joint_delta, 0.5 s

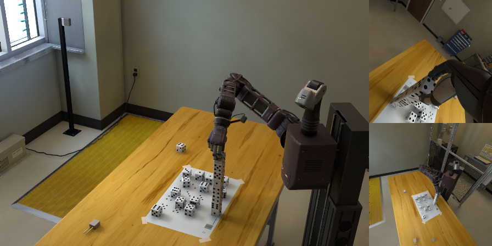R joints 121 43 -95 121 108 -56 18, 389 -8 291, -2 2 -100, 45 89 1, 32, tips 13 13 104, 20 58 106, 5 58 105, -8 35 47, -18 35 43. Torso joints 608. Base. Camera 661 1537 1261, -7 -88 -47, -100 7 2

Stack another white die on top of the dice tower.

R500500500500500500500525t499488500i500516500m500515500r500499502l500500502 B500500500
